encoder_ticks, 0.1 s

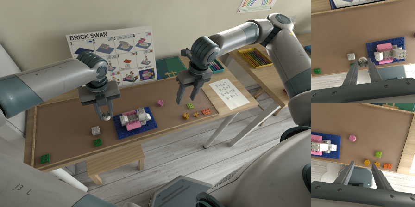R joints 99 34 -92 127 -83 88 101, 472 -120 145, 1 1 -100, -14 -99 -1, 61. L joints 112 44 -114 114 100 -76 56, 562 220 128, 0 1 -100, -16 -99 -1, 30. Torso joints 578. Camera 166 268 713, 49 -36 -80, -50 -86 8
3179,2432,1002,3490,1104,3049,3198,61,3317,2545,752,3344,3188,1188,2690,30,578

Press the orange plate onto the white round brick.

3191,2557,990,3569,1111,3056,3145,61,3317,2448,762,3357,3201,1219,2794,20,577
